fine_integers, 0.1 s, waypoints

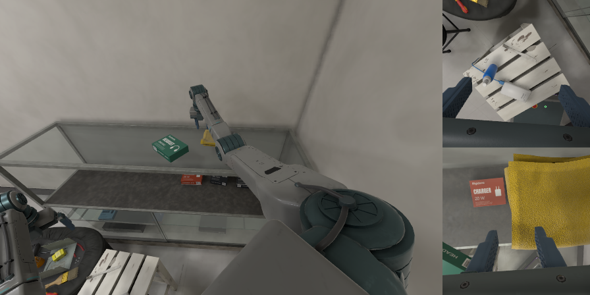R 785 -510 1136, 9 -12 -99, -70 -71 2, 46. L 724 239 991, 0 0 -100, 0 -100 0, 110. Camera 121 -59 1617, 58 -52 -62, -67 -75 0
78481,-51048,113618,28347,-11548,1891,4576,72400,23909,99072,-31394,1,27,11000

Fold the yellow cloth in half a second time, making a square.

78810,-50676,112405,27693,-11345,1613,4576,72431,23913,99082,-31400,2,10,11000
